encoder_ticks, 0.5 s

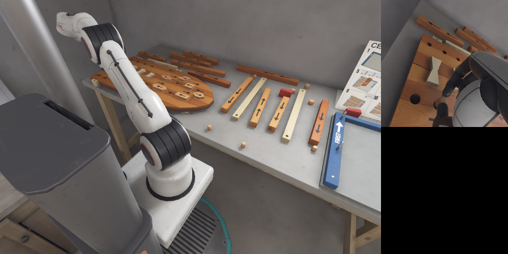R joints -74 49 50 -68 98 65, 394 666 921, 0 0 -100, 96 -26 0, 6, tips 25 46 155, 26 82 157, 9 64 90, -14 61 80, -31 59 73. Torso joints 421. Base. Camera -196 -256 1409, 60 41 -69, 55 -83 -1
1210,2611,2615,1278,3166,2786,6,25,46,155,26,82,157,9,64,90,-14,61,80,-31,59,73,421,0,0,2048

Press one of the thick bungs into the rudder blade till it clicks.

1211,2606,2631,1282,3153,2797,0,25,51,153,27,77,154,9,64,90,-14,62,79,-30,59,72,421,0,0,2048
